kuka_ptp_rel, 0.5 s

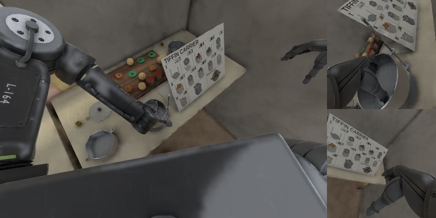R joints -66 63 94 127 90 -81 10, 322 -467 336, 0 0 -100, 100 0 0, 81, tips 13 -11 103, 18 89 104, 3 90 105, -11 90 102, -24 88 86. L joints 100 4 -133 128 35 -74 133, 358 -10 88, 1 2 -100, -98 20 0, 81, tips 3 6 103, 18 -100 98, 3 -100 104, -8 -34 56, -18 -33 50. Torso joints 762. Base. Camera 115 -14 613, 45 -8 -89, -17 -98 0

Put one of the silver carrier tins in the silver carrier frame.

R: PTP_REL {A1 0.44, A2 -0.13, A3 -0.52, A4 -0.08, A5 -0.16, A6 -0.01, A7 -0.21}
L: PTP_REL {A1 -7.62, A2 1.89, A3 0.37, A4 -4.03, A5 -4.74, A6 -1.87, A7 -3.28}
L: SET_thumb({thumb_x 16.1, thumb_y -7.0, thumb_z 6.5})
L: SET_index({index_x 1.5, index_y 6.4, index_z 5.2})
L: SET_middle({middle_x 4.0, middle_y -1.7, middle_z 0.2})
SET_torso({t1 0.9})
